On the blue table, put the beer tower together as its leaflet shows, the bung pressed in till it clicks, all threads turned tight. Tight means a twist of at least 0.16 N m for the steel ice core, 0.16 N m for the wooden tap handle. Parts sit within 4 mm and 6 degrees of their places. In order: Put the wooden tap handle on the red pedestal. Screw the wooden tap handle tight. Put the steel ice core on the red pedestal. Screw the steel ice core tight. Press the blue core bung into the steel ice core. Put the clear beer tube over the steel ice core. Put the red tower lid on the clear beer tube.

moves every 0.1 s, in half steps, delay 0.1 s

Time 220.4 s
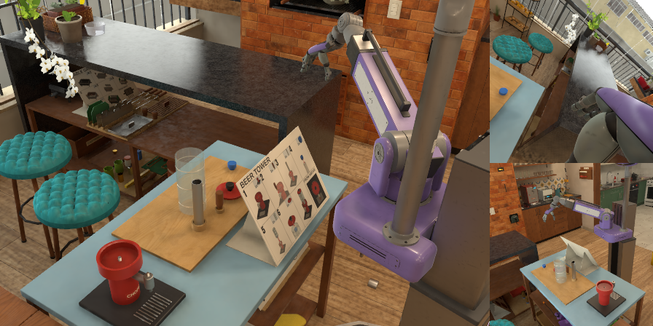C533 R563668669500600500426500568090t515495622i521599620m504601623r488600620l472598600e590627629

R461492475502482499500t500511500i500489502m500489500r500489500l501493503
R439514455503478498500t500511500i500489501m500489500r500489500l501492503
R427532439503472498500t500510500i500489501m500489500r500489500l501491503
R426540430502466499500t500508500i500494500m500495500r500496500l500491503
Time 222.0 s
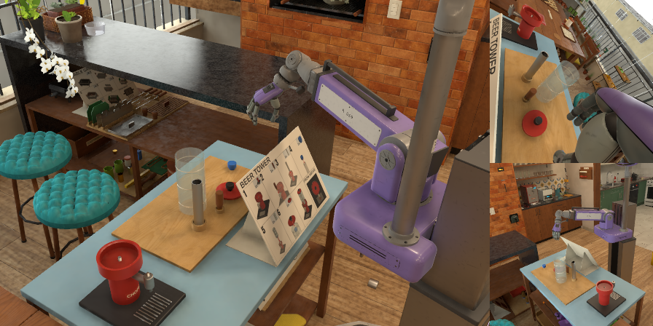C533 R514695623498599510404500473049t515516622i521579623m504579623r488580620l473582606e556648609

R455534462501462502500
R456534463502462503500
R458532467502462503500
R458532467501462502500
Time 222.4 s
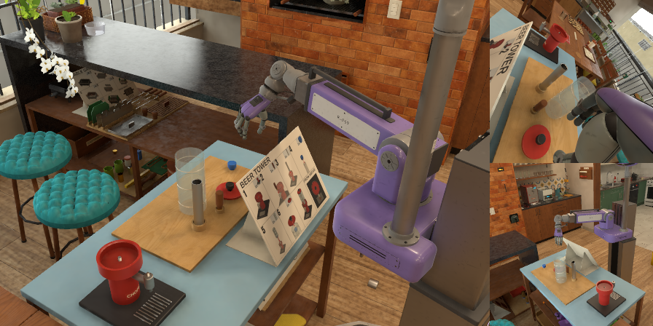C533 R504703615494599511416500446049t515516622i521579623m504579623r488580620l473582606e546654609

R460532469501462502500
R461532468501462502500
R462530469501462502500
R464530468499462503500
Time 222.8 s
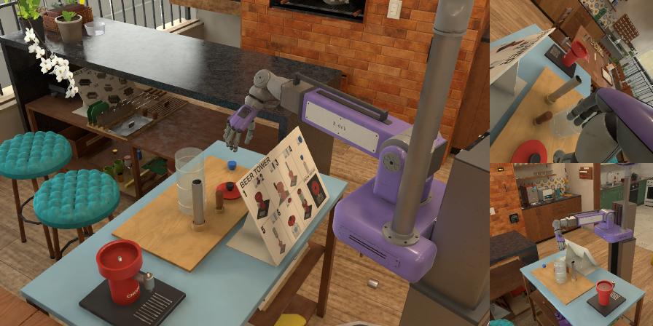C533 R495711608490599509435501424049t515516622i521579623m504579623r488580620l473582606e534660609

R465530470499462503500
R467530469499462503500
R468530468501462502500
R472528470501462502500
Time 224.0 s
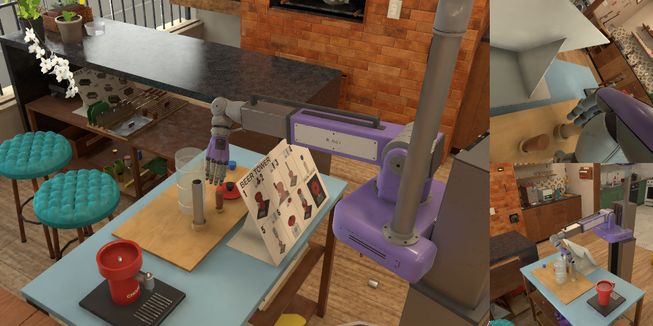C533 R478731590483599499507500400049t515516622i521579623m504579623r488580620l473582606e502678604

R503498501500500500500
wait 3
R503496501
R504496502
hold
hold
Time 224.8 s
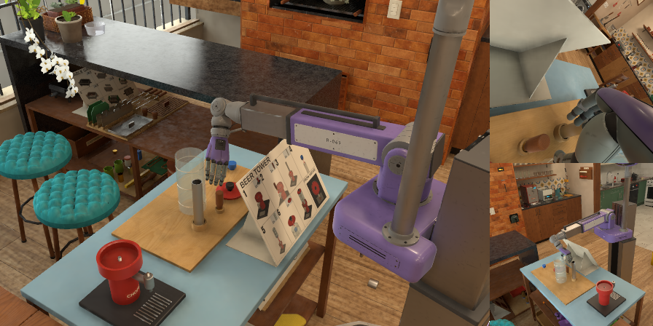C533 R478731591483599499508500400049t515516622i521579623m504579623r488580620l473582606e501678604

hold
R507518503500500504500
R509538506499500510500
R508550505
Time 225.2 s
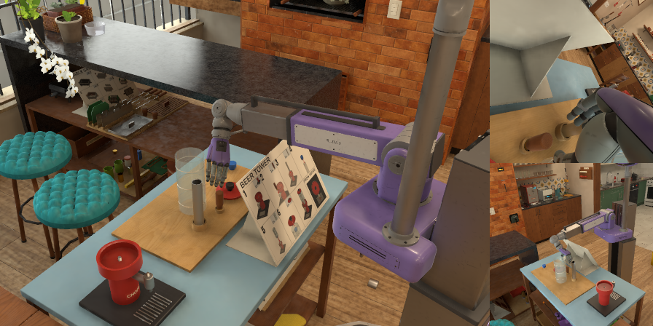C533 R479734591481598499508500400049t515516622i521579623m504579623r488580620l473582606e502680604

R507556503500500504500
R506550501
R503538501t500501500i500499500m500498500r500498500l500498500
R502530499t500505500i500496500m500494500r500495500l500495501
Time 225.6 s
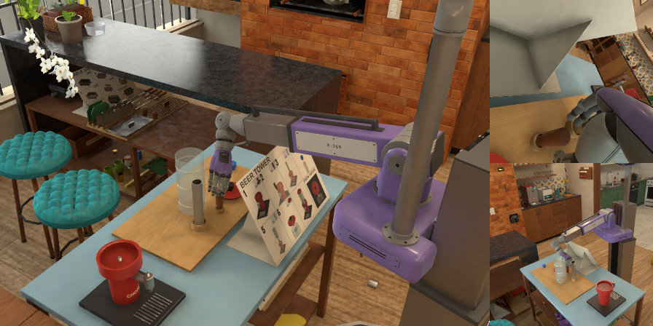C533 R479745592478597498508500400049t515516622i521579623m504579623r488580620l473582606e505690605

R502526499t500508500i500492500m500491500r500491500l500492501
R503514501t500510500i500490500m500490500r500489500l500492501
R503504501t500508500i500489500m500489500r500489500l500491501
Rt500509500i500493500m500495500r500494500l500492500
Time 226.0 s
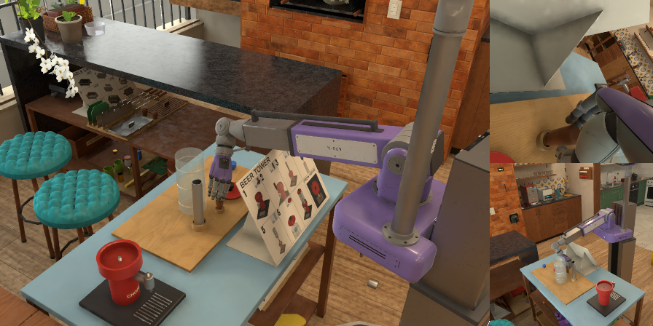C533 R479750592478597498508500400031t515524622i521570623m504569623r488570620l472573608e504694605

Rt500509500i500493500m500494500r500494500
Rt500500499i500497500m500499500r500495500
Rt501506497i500493499m500495498r500494500l500496500
Rt502515494i499490498m500493497l500494500
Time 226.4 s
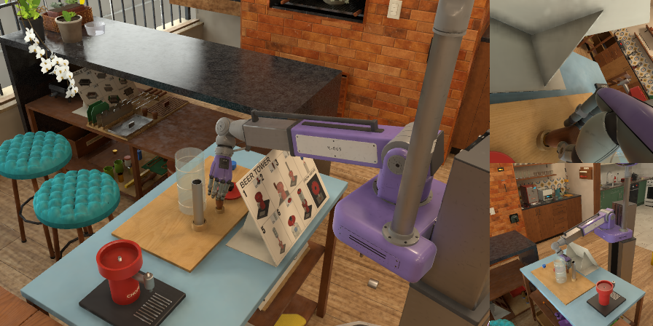C533 R479750592478597498508500400023t515527622i521564623m504566624r488562620l473566607e504695605

R503494501t503522492i499489497m500492497
R503478501t502518494i499492498m500494498
R502460499t501515495r500498500l500498500
R502448499t501514496i500490498m501493498
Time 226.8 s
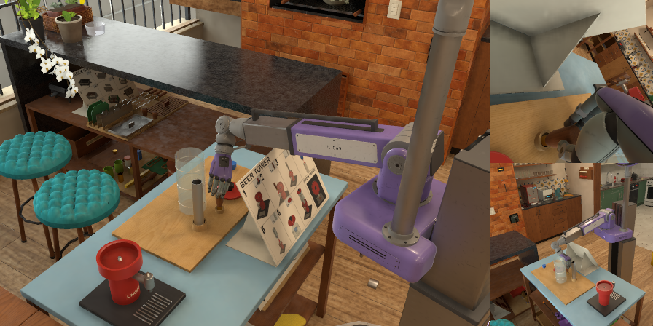C533 R479747592478597498508500400020t515529621i521564623m503565623r488559620l472561608e504693605

R503446501
R503466501
hold
Ri499492498
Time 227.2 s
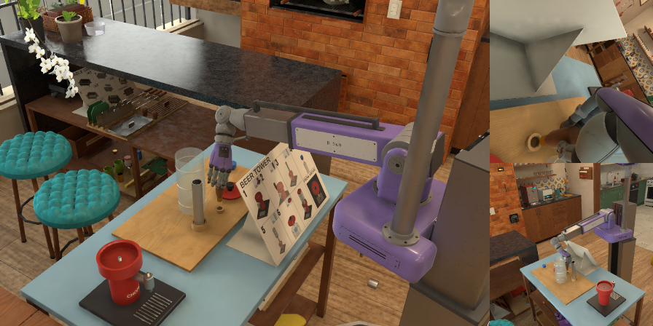C533 R479739592478597499508500400020t515528622i522562623m504564623r488557620l472560608e505685605

R503498501t501516495
R503492501
R503472501
R503446501
R503416501
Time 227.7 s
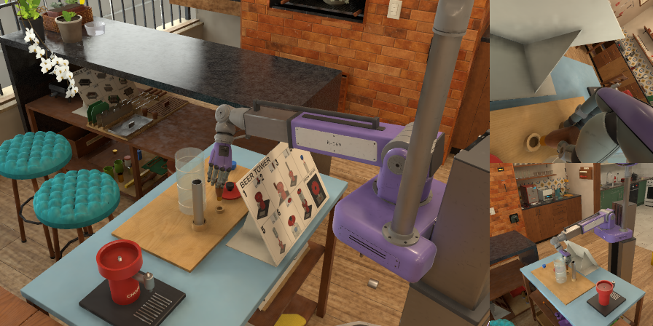C533 R479736592478597498508500400020t515528622i521562623m504564623r488557620l472560608e505683605

R502398499t501517494
R500390496t501519493i499491498m500492497
R495390489498502501500t502521492i499489497
R484398470t502522492m501491497
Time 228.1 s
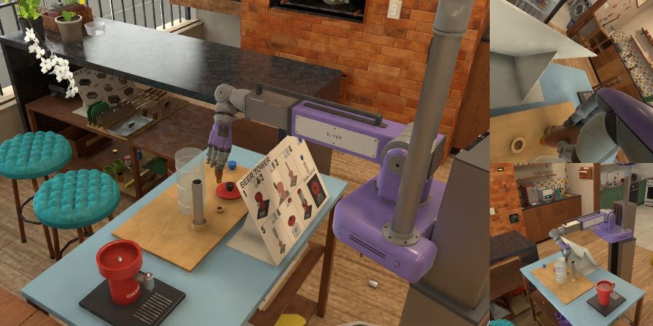C533 R479716591478597499508501400020t515528622i521562623m504564623r488557620l472560608e505666605

R474412446500502500500
R468430426500504500500i500487497
R468446409498504501500
R470462401498504501500
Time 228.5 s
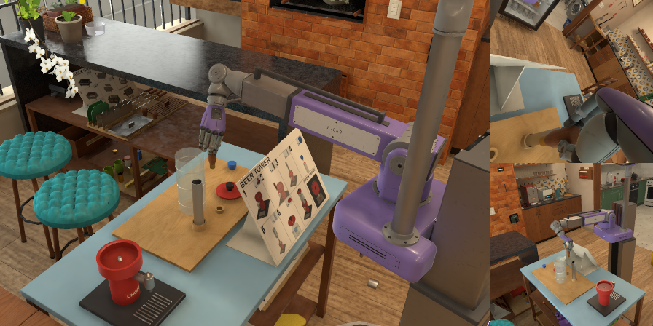C533 R474697581478598499505501400020t515529621i521563623m504565624r488557620l472560608e501650595

R471474396
R472482393498504501500
R470488394498504501500
R467496396498504501500
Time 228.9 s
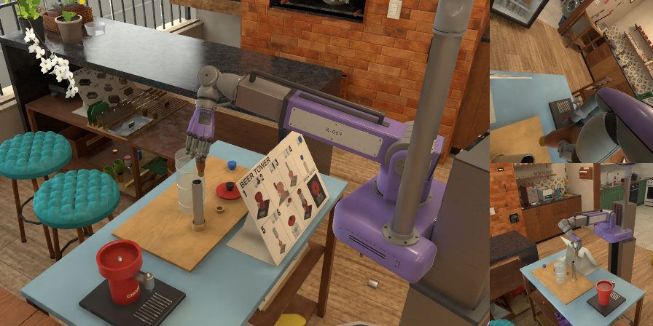C533 R466691558478598500503501400019t515529622i522562623m504565624r488557620l472560608e496645576

R462500397
R459504396498504501500
R456508398t503521492i498489497m500490495
R455510401499504503500
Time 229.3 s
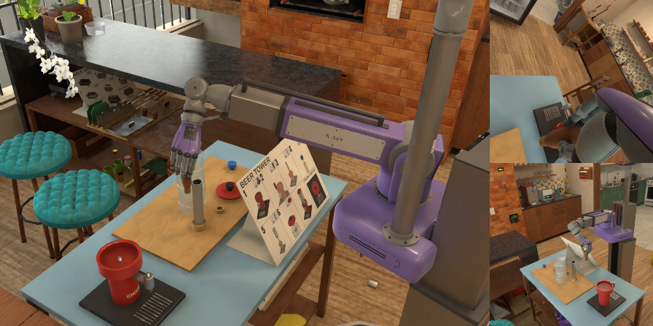C533 R458691535478598501500501400019t514529622i522562623m505565624r488557620l472560608e490645557

R455512401
R455514401498504501500
R456518398498504501500
R459520399
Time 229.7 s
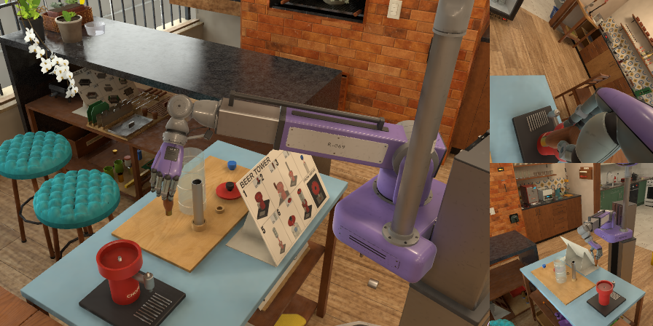C533 R448694513478598501497501400019t515529622i521562623m504564623r488557620l472560608e481647538

R463524398498504501500
R470528401
R478532408499504503500
R486536428
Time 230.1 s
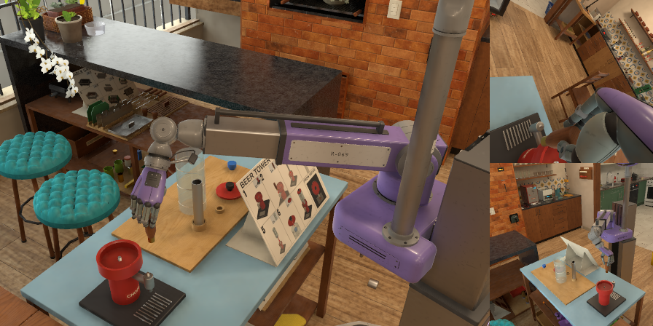C533 R439699491479598502495501400019t515529622i521562623m504564623r488557620l472560608e473651520

R494532457
R498520482
R502506496498500501500t502518494i500491498m500492497
Rt501516495i500492498
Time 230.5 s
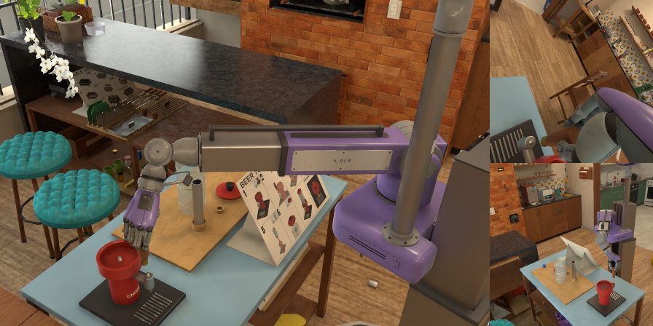C533 R437706480478598502493501400019t515529622i521562623m504564623r488557620l472560608e472657510

Rt501515495i500493498m501493497
R501500502
R503504501i499492498m501493498
R504506500
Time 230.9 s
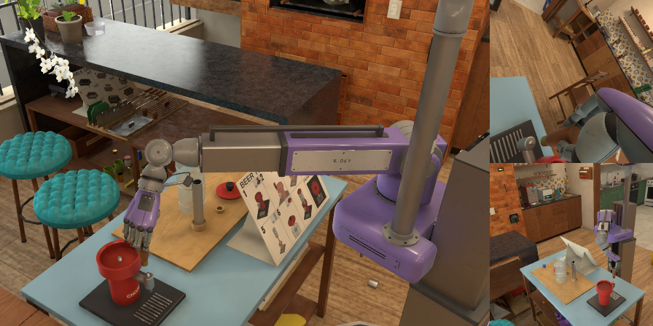C533 R437706480478597502493500400020t515529622i522563623m504564623r488557620l472560608e472657510

R506506501
R504508502
R504508502
R504508502
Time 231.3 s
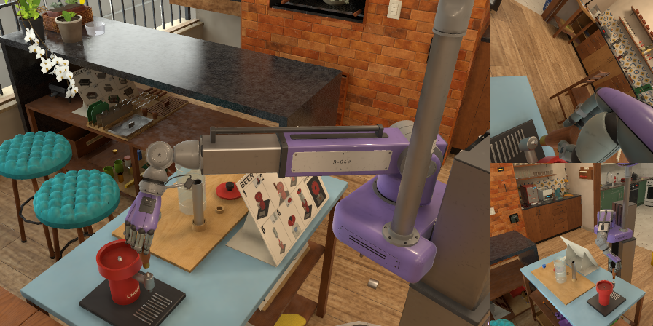C533 R438708480478597502493500400020t515529621i521563623m504565623r488557620l472560608e473659510

R506508501
R506508501
R503508501
R501508502
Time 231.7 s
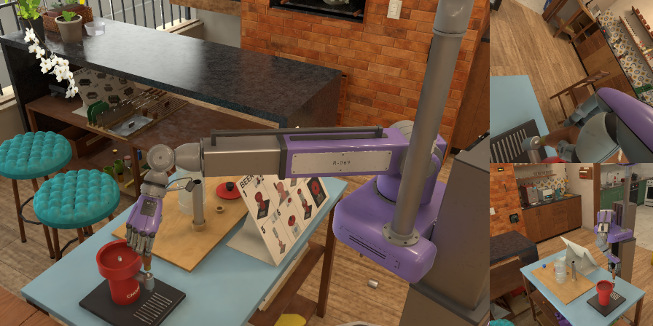C533 R438710480478597502493500400020t515529621i521563623m504565623r488557620l472560608e473661511

R501508502
R503508501
R503508501
R503506501
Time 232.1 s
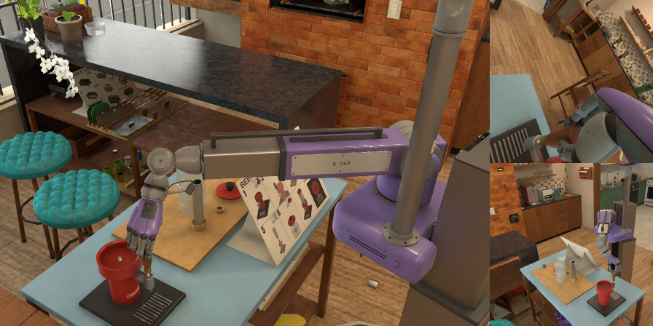C533 R438713480478597502493500400020t515529621i521563623m504565623r488557620l472560608e473663511

R503506501
R503506501
R501506502
R501506502
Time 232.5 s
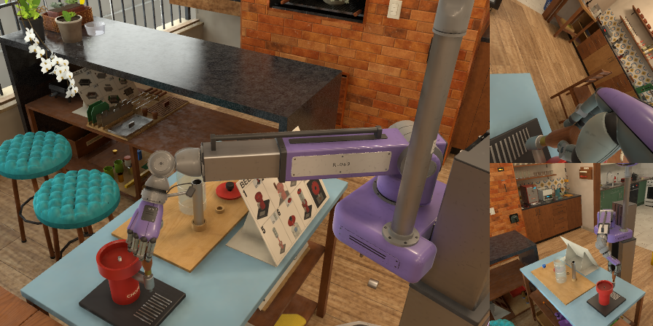C533 R438714480478597502493500400020t515529621i521563623m504565623r488557620l472560608e473664511

R503504501t501514496m500491497
R503504501
R503504501
R503496501t502516495i499491498m501490496
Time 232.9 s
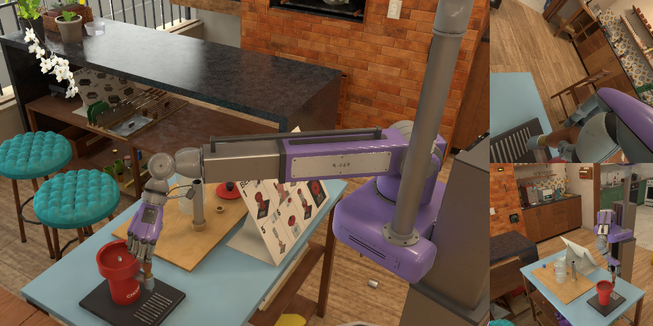C533 R438716480478597502493500400020t514529622i521563623m503565624r488557620l472560608e473666511

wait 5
Rt501509498i500495499m501494498
Rt500501500i500499500m500499500
Rt500499500i500501500m500501500r500501500l500501500
hold
Rt500499499i500501500m500501499r500502500l500502500
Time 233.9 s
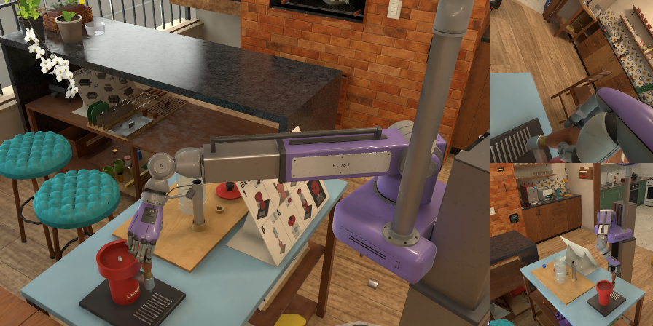C533 R438716480478597502493500400023t514527622i521564623m503566624r488558620l472560608e473666511

Ri500501500m500501500r500502500l500502500
Rt500496500i500505500m500504500r500505500l500505500
Rt501493501i500511500m500508500r500511500l500511500
Rr500509499l500511500
Rt501497500i500506500m501504499r500509500l501508500
Rr500507500
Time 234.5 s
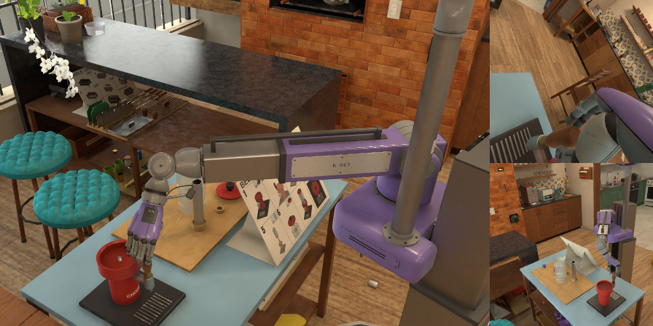C533 R438716480478597502493500400037t515521622i521573623m503573624r488568620l472570608e473666511

Rt500501500l500503500
hold
hold
R501498502500500496500l500501500
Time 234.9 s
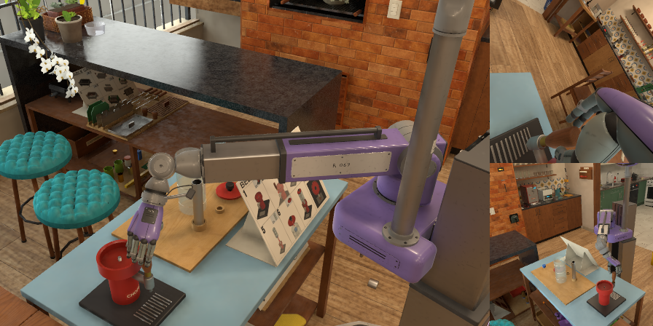C533 R438716480478597502493500400039t515521622i521574623m504574623r488574620l473575608e473666511

R499498503498502489500
R498498504498502482500
R495498503499500479500
R495498503498500478500
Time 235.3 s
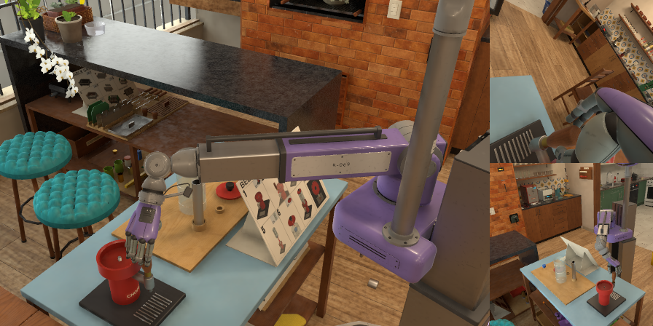C533 R438716480485599501493500400038t515521622i521574623m504574623r488575620l473576607e469665511

R497498502497500480500
R499498503499500487500
hold
R501498502
